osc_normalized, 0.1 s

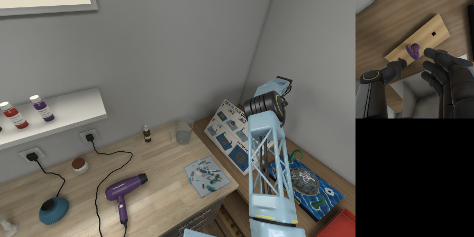R 943 -181 165, 0 0 -100, -98 -21 0, 34, tips 0 -30 176, 30 27 178, 0 28 178, -30 27 178. Base. Camera 22 222 896, 73 17 -66, 23 -97 0

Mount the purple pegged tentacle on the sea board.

[-0.003, -0.002, -0.089, 0.000, 0.000, 0.000, 0.56, 0.000, 0.000, 0.000, 0.000, 0.000, 0.000, 0.000, 0.000, 0.000, 0.000, 0.000, 0.000, 0.000, 0.000, 0.000]
